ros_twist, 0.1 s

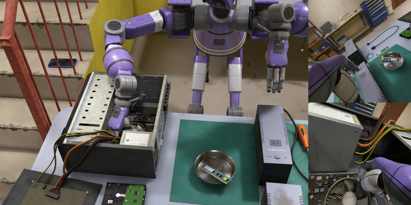R 643 -353 43, 2 21 -98, 84 -53 -10, 0, tips 33 78 94, 29 111 121, 5 40 64, -10 37 59. L 551 176 309, 0 0 -100, -100 0 0, 96, tips 15 12 123, 21 -106 124, 4 -106 125, -13 -107 122. Camera 1593 -17 1194, -70 -15 -70, -15 99 -7

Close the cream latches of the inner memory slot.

right_twist: {linear: {x: 0.017, y: -0.001, z: 0.017}, angular: {x: 0.00, y: 0.00, z: 0.00}}
right_gripper: {position: 0.000}
right_thumb: {thumb_x: 0.000, thumb_y: 0.000, thumb_z: 0.000}
right_index: {index_x: 0.000, index_y: 0.000, index_z: 0.000}
right_middle: {middle_x: 0.000, middle_y: 0.000, middle_z: 0.000}
right_ring: {ring_x: 0.000, ring_y: 0.000, ring_z: 0.000}
left_twist: {linear: {x: 0.000, y: 0.000, z: 0.000}, angular: {x: 0.00, y: 0.00, z: 0.00}}
left_gripper: {position: 0.096}
left_thumb: {thumb_x: 0.000, thumb_y: 0.000, thumb_z: 0.000}
left_index: {index_x: 0.000, index_y: 0.000, index_z: 0.000}
left_middle: {middle_x: 0.000, middle_y: 0.000, middle_z: 0.000}
left_ring: {ring_x: 0.000, ring_y: 0.000, ring_z: 0.000}
